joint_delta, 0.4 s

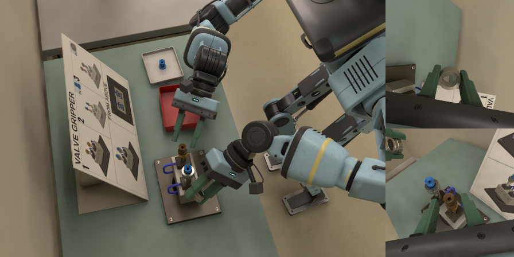R joints 93 -7 -55 89 -147 72 23, 568 198 183, 53 63 -56, 77 -64 0, 39. L joints -20 114 55 120 -126 64 149, 591 370 222, 77 18 -61, 64 -16 75, 32. Torso joints 354. Base. Camera 728 820 1284, -15 -50 -85, -95 30 -1

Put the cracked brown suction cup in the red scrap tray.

R509492482464502469503500 L499500500500499500501468 B500500500
